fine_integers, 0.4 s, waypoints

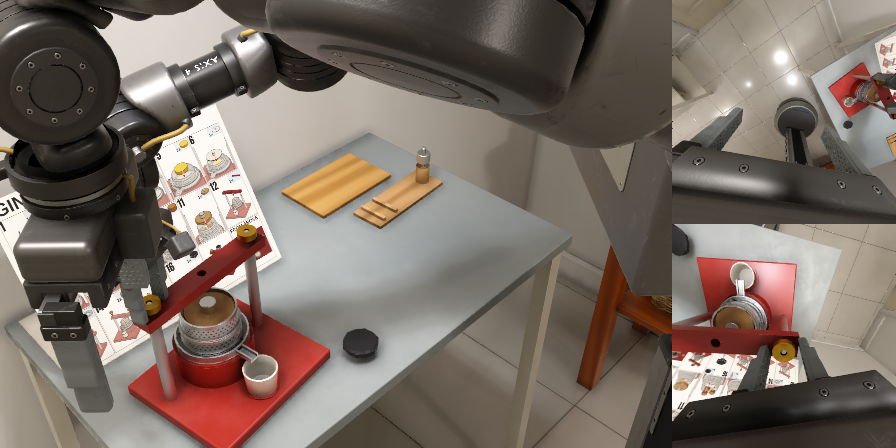R 647 -65 215, 0 0 -100, 35 94 0, 40. L 547 284 518, 0 0 -100, 0 -100 0, 110. Base. Camera 375 672 909, 2 -79 -61, -100 -1 -2
64664,-6492,21508,-5515,-30916,-46,4000,54688,28413,51759,31409,3,-16,11000,0,0,0

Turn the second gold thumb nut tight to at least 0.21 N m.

64687,-6532,21513,866,-31387,-54,4000,54680,28363,51777,31416,6,-6,11000,2,-6,0
